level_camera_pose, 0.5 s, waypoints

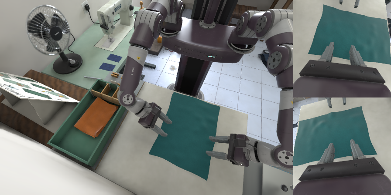R 59 597 229, 68 67 -30, -40 0 -92, 51. L 236 598 148, -65 70 29, 40 -1 92, 51. Base. Camera 657, -3 84 54, 100 4 0
R515649307568567470460500408051 L559650287435570529540499592051 B500500500

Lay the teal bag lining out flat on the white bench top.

R514659307568567470460500408051 L558659287435570529541501591051
